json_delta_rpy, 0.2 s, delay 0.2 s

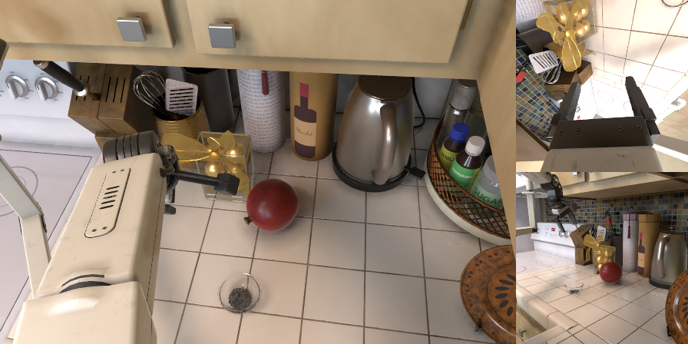R 303 377 1214, 25 43 -87, -55 -67 -50, 68. Camera 195 -68 1740, 33 55 -77, 81 -58 -7

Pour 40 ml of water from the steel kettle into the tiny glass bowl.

{"arm": {"position": {"x": 0.0, "y": 0.1, "z": 0.0}, "rotation": {"roll": 3.3, "pitch": 9.5, "yaw": -17.3}}}
